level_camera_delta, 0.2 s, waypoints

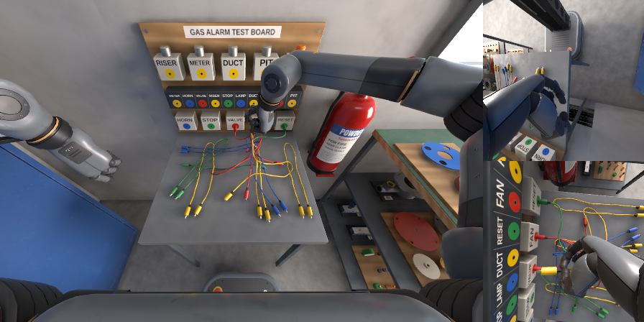R 26 351 483, -66 55 51, 52 83 -21, 0, tips 16 41 107, 24 49 108, 6 45 63, -14 43 56. L -372 337 279, -31 73 62, -63 -64 44, 6, tips 17 -30 107, 25 -62 109, 6 -44 75, -13 -40 67. Base. Head 0 50. Camera 1281, 0 76 65, 100 0 0

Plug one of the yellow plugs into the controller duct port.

R503497524498507503501t503512493i499488492m500500500r500500500 L500500500t501501500i500500500m500500499r500500499 B500500500
